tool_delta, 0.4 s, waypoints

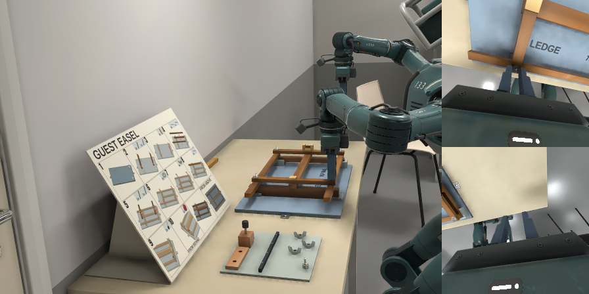R 428 348 1903, 0 100 1, 31 -1 95, 30. L 279 460 1378, 0 100 0, 29 0 96, 16. Base. Camera 1323, -2 26 97, 100 6 0

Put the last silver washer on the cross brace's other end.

R500500500 L500500506500500500484 B500500500
